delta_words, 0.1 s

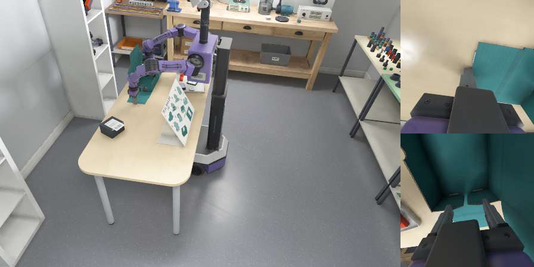R -377 1223 2230, 0 100 0, -99 0 15, 71. L -436 1302 1808, 0 100 -1, 14 1 99, 0. Base. Camera 1315, 4 66 75, 100 -6 0

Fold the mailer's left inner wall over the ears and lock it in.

R right 2 down 11 tipaway 0 open 1 L up 16 away 10 tipaway 1 B500500500
